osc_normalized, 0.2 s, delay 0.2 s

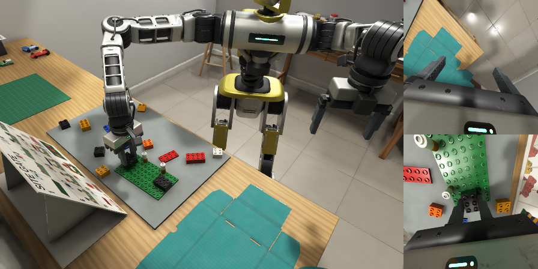R 447 -403 46, 0 0 -100, 88 -47 0, 30. L 499 157 286, 0 0 -100, 0 100 0, 110. Base. Camera 991 -116 661, -75 -7 -66, -13 99 3

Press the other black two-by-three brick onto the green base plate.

[-0.003, -0.006, -0.027, 0.000, 0.000, 0.000, 0.99, 0.000, 0.000, 0.000, 0.000, 0.000, 0.000, -1.00, 0.000, 0.000, 0.000]
